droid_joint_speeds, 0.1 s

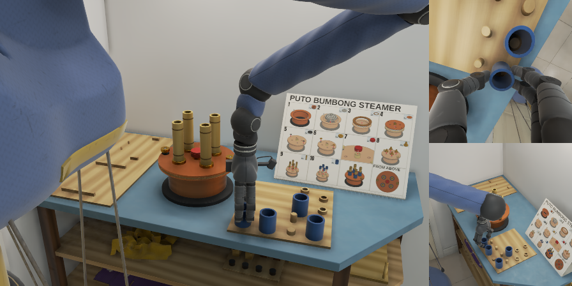R joints 82 45 -125 117 -55 -22 -49, 538 -259 55, 0 -1 -100, -90 -43 1, 37, tips 0 -30 176, 15 30 178, -15 29 178. Torso joints 904. Base. Camera -397 -613 696, 83 39 -40, 43 -90 0

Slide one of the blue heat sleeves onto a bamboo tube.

[0.23, 0.05, 0.00, 0.20, -0.15, 0.10, 0.16, 0.85, 0.000, 0.000, 0.000, 0.000, 0.000, 0.000, 0.000, 0.000, 0.000, -0.005, 0.000, 0.000, 0.00]
